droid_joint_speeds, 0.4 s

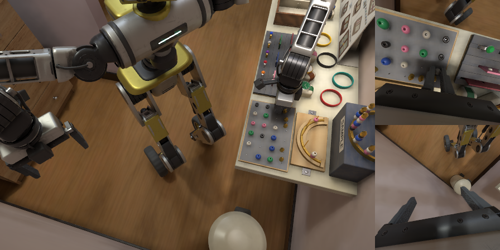R joints 36 116 -8 120 -56 103 -155, 252 -392 272, 0 0 -100, 0 100 0, 110. L joints 108 56 -123 121 -91 69 -79, 368 230 23, 0 0 -100, -63 78 0, 14. Torso joints 355. Base. Camera 627 -238 812, -43 20 -88, 56 82 -9

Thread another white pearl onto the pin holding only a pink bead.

[0.00, 0.00, 0.00, 0.00, 0.00, 0.00, 0.00, 0.00, 0.10, 0.02, 0.10, -0.16, 0.19, 0.14, -0.21, 0.90, 0.000, 0.000, 0.000, 0.000]
